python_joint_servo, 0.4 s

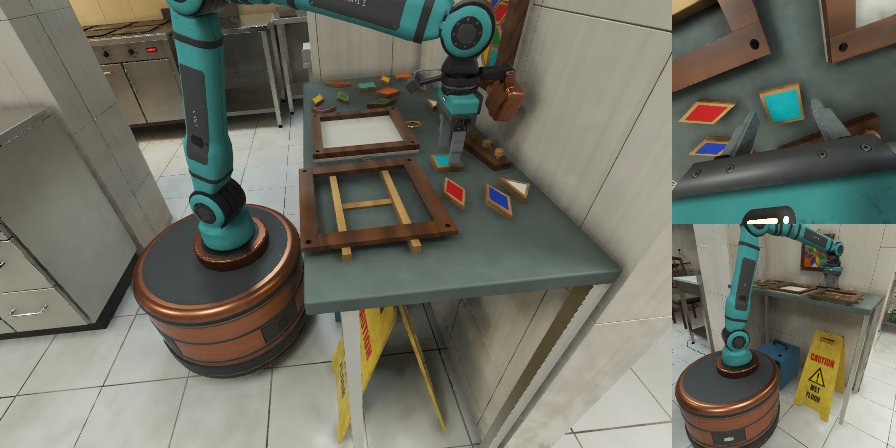R joints 26 9 95 0 75 -20, 678 -302 900, 0 0 -100, 10 99 0, 74. Camera 396 -921 1232, 4 78 -63, 99 -10 -6
arm.servo_j([0.455, 0.162, 1.659, 0.000, 1.313, -0.354])
arm.gripper.move(0.074)

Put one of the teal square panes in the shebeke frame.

arm.servo_j([0.455, 0.170, 1.684, 0.001, 1.283, -0.363])
